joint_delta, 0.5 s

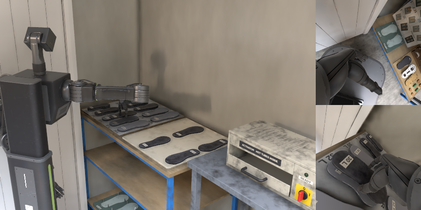R joints 87 75 -103 109 103 -40 -31, 469 -274 905, 1 2 -100, 57 82 2, 36, tips 13 6 104, 13 72 105, 5 38 53, -8 35 48, -18 35 43. L joints -21 3 -25 55 63 -13 30, 155 10 470, -3 -88 -48, -53 -39 75, 81, tips 13 10 103, 18 -89 104, 3 -90 105, -10 -90 102, -24 -88 86. Torso joints 714. Base. Camera -1545 -1166 1804, 89 29 -36, 31 -95 0

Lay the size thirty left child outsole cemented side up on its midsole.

R494364507439446517604485t500513499i501487499m500500500r500500500l500500500 L500500500500500500500500t500500500r500500500l500500500 B500500500
